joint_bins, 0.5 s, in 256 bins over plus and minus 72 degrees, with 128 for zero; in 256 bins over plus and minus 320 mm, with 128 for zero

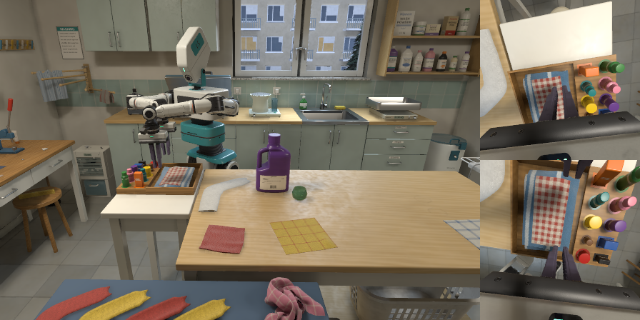R joints 95 2 -86 85 -84 92 -131, 408 69 132, -2 3 -100, 57 -82 -4, 13. L joints 106 25 -107 73 -74 87 79, 553 168 131, -1 4 -100, 56 -83 -4, 13. Torso joints 376. Base. Camera 1392 1265 681, -76 -54 -37, -58 81 0

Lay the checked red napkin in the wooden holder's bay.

136 123 132 125 133 136 132 68 134 133 132 133 131 132 127 68 128 128 128 128
